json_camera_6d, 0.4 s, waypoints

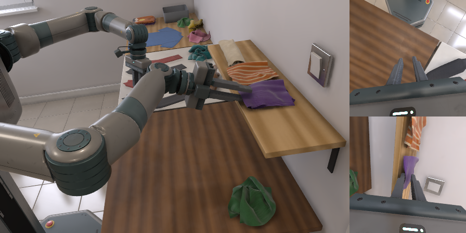R 205 -66 828, 97 14 21, 24 -82 -52, 20. L -152 -92 1225, -2 89 46, -65 -37 67, 30. Base. Camera 1528, -11 -82 -56
{"right": {"position": [0.205, -0.066, 0.828], "rotation": [-0.096, -0.557, 0.825, 0.235, -0.818, -0.525], "gripper": 0.020}, "left": {"position": [-0.152, -0.092, 1.225], "rotation": [-0.763, 0.285, -0.580, -0.646, -0.367, 0.669], "gripper": 0.030}, "base": [0.000, 0.000, 0.000]}

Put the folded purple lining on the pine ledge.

{"right": {"position": [0.208, -0.070, 0.825], "rotation": [-0.096, -0.556, 0.826, 0.247, -0.817, -0.522], "gripper": 0.020}, "left": {"position": [-0.152, -0.092, 1.225], "rotation": [-0.763, 0.285, -0.581, -0.646, -0.368, 0.669], "gripper": 0.030}, "base": [0.000, 0.000, 0.000]}
